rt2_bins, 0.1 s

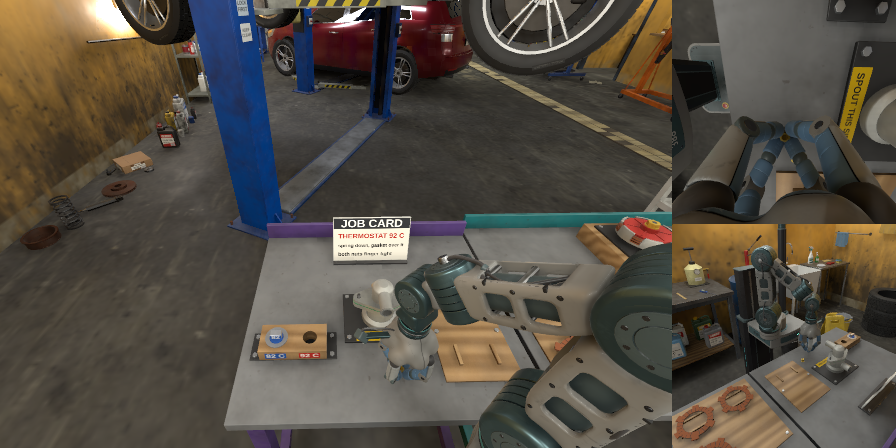R 345 2 905, 0 0 -100, 71 -70 0, 9, tips 0 -13 158, 15 0 158, 0 15 157, -14 0 158. Base. Camera 26 159 1558, 79 -3 -61, -4 -100 0

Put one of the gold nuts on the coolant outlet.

0 129 129 145 128 128 128 255 128 128 128 128 128 128 128 128 128 128 128 128 128 128 128
